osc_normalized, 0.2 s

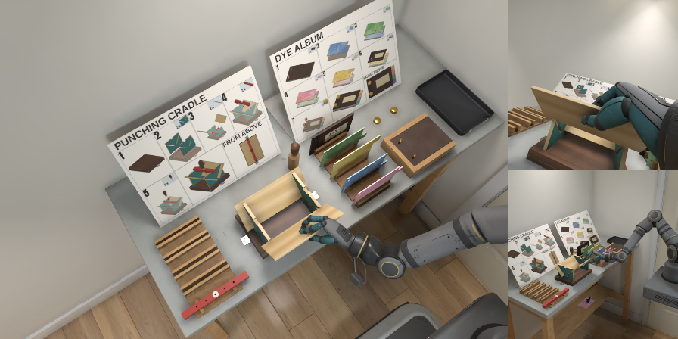R 540 209 127, 56 61 -56, 74 -6 67, 2, tips 13 30 105, 18 43 106, 3 45 106. Base. Camera 318 466 1155, 38 -22 -90, -55 -84 -3

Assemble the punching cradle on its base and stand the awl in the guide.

[0.021, -0.001, -0.006, 0.000, 0.000, 0.000, 1.00, 0.000, 0.000, 0.000, 0.000, 0.000, 0.000, 0.000, 0.000, 0.000, 0.000, 0.000, 0.000]
